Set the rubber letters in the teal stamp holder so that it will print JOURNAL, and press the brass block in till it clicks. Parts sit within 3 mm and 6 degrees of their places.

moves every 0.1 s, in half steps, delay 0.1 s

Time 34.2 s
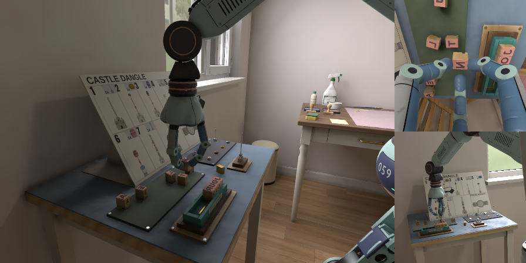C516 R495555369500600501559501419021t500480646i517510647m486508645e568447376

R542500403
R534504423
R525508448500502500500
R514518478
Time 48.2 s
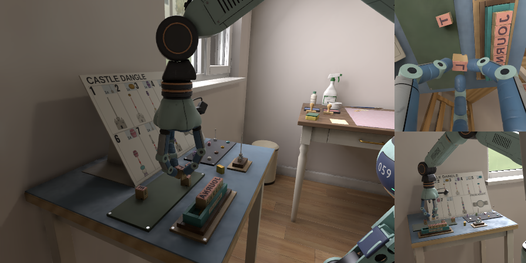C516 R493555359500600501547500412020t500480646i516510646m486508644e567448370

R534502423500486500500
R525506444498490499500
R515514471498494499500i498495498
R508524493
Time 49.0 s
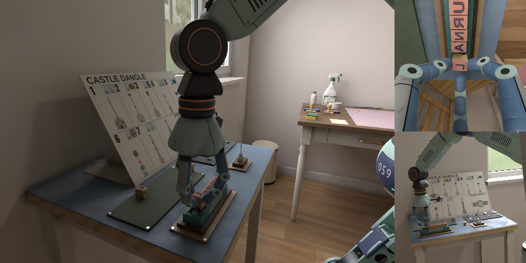C516 R502559342500600500557500418021t500480646i517510646m486508644e570447362

R502502501
R500506503500496500500
R499508504501494498500
R499510504
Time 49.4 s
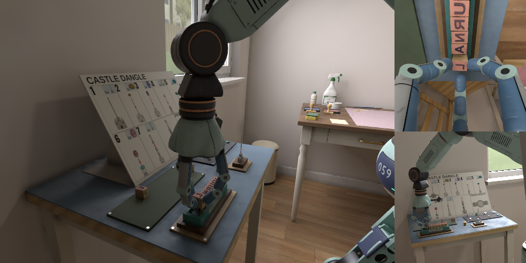C516 R502560343500600500558500419021t500480646i517510646m486508644e570447362

R500510503
R502510501
R502510501
R502508501
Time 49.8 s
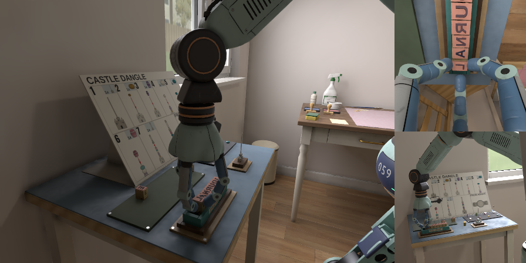C516 R502562343501600501559500419021t500480646i517510646m486508644e569448362

hold
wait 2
Rt500502499i499498499
Rt500499500i499500500
Rt500498500i502501500m498501500
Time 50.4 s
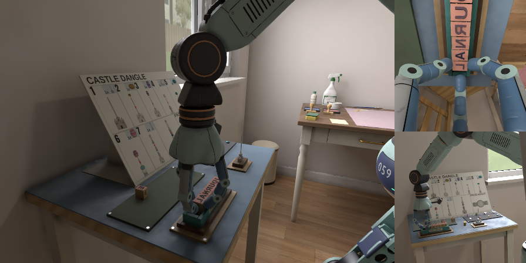C516 R502563343501600501559500419021t500480646i517510646m486508644e569449362

Rt500497500m497502500
Ri502501500
Rt500499500i502501500
R499496502i502501500m497501501
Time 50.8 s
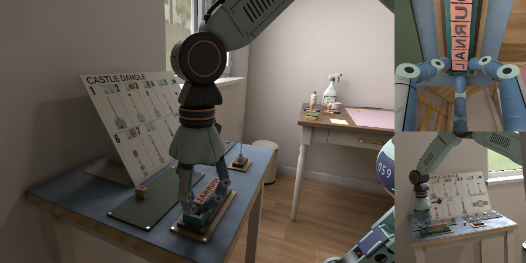C516 R502563343501600501559500419027t500476646i519511646m484510644e569449362

R500486500m497502502
R500476500m497502502
R500468500m498501501
R502474507500508500500
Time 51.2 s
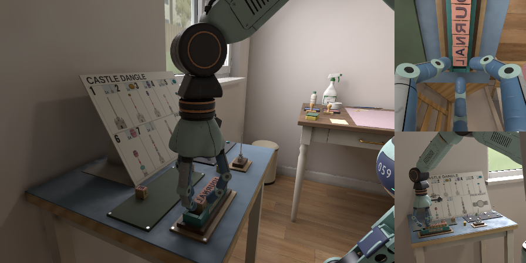C516 R502559343501600501559500419030t500476646i520512646m481511646e570447362

R507490520500526500500m499500500
R510502540500550500500
R515506557500574500500
R518504569502588501500
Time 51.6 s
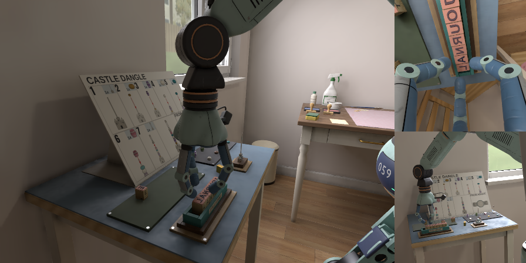C516 R504558350501600500534500406031t500476646i520512646m480512646e571444365

R519500570502592501500
R521500571501594498500
R521500571501592498500
R519502570500592500500
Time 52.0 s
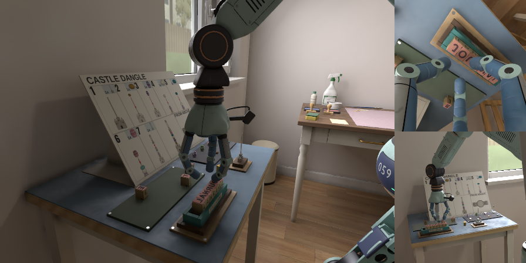C516 R508558365501600500464501407031t500476646i520512646m480512646e573439372

R518500572500592500500
R519500570501592498500
R519500570501592498500
R519500570500592500500
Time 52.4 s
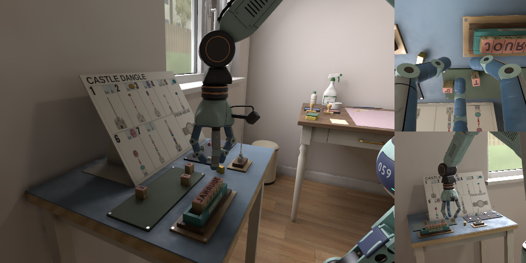C516 R512558381501600500412500452031t500476646i520512646m480512646e575436380

R520500573500594500500
R517510563500580500500
R513530545501560498500
R508534526501536498500
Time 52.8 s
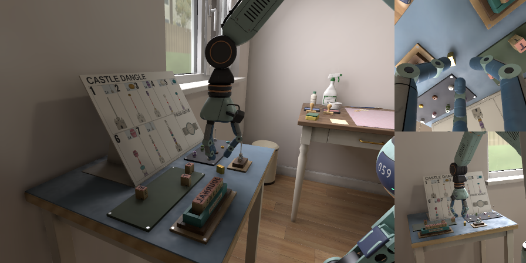C516 R516559394500600499400500509031t500476646i520512646m480512646e577434388

R501518511502514501500
R500504503
R500500500500500500500
hold
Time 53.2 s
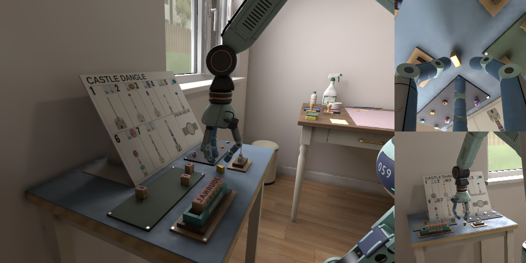C516 R517563398500600500403500525031t500476646i520512646m480512646e575436390

R500500500
R501508496500504500500
R499520489500514500500
R497528490500514500500
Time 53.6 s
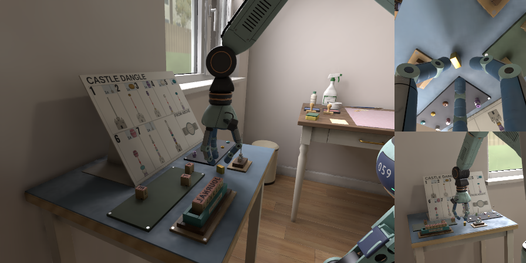C516 R517564397500600500404500528031t500476646i520512646m480512646e575437389

R499526494
R501520498500502500500
R500514500
R500508500t500504500i496498500m504498500
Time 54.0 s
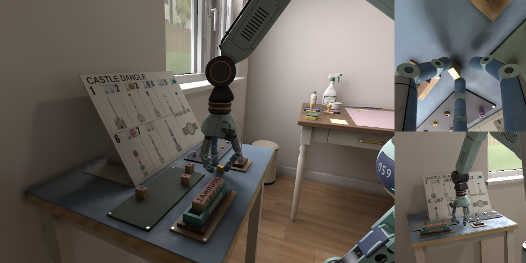C516 R517570396500600500406500533031t500476646i520512646m480512646e572440389

hold
Rt500501499i498499499m502499499
Rt500502499i497498498m504498498
hold
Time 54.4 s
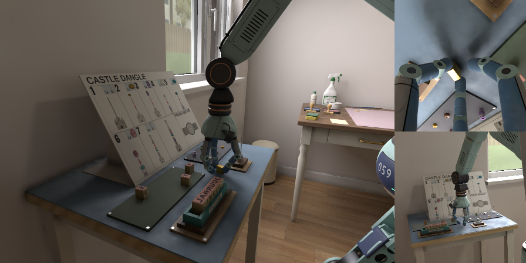C516 R517570396500600500406500533025t500479646i517510646m482511646e572441389

Rt500503499i497498499
Rm502497499
Ri499499500
hold
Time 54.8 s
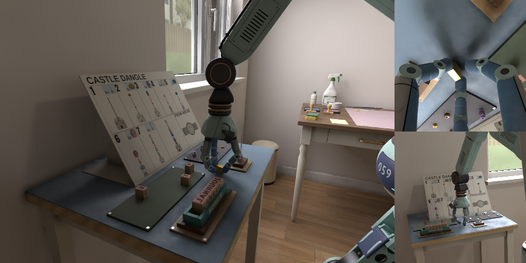C516 R517570396500600500406500533021t500480646i514508645m484511646e572441389

R500490500
R500472500
R500456500
R500450500
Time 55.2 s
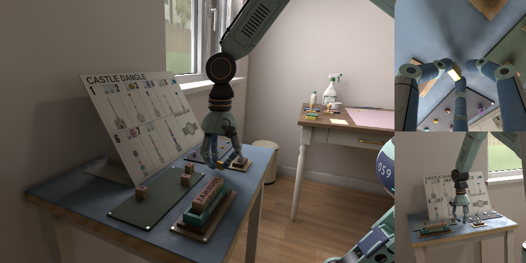C516 R517566396500600500406500533021t500480646i514508645m483510646e573439389

R497454490500498500500
R490462470500494500500
R482476441500488500500
R474490412500482500500
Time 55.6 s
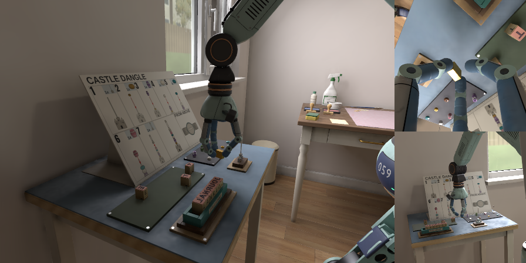C516 R515557392500600500405500530021t500480646i514508645m483510646e577434387

R471498397500478500500m501496499
R468500394500478500500
R468500394500478500500
R469500393498478499500
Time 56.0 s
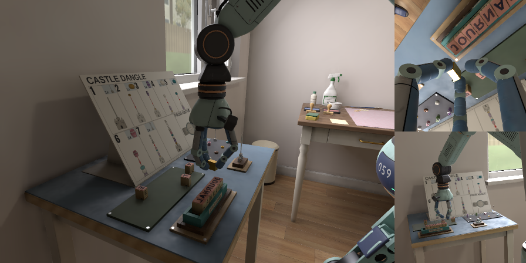C516 R508556369500600500401500514022t500479646i514508645m483510646e575436377

R470500394498478499500
R469500396499478502500
R473502406499480502500
R481506430499486502500
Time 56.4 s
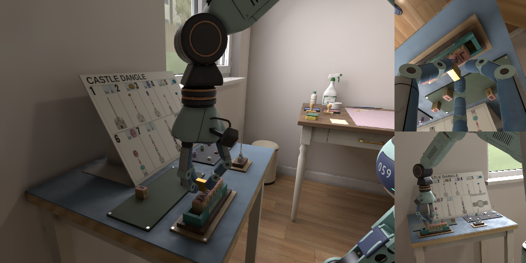C516 R503556349501600500400501499022t500479646i514508645m483509646e571443365

R489514461500492500500
R497524490
R500522503
R502510504499500502500
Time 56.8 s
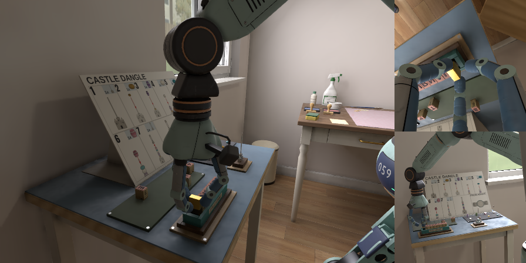C516 R500560339501600501400501492022t500479646i514508645m483509646e569449360

hold
hold
hold
R500502500
R500504500500498500500
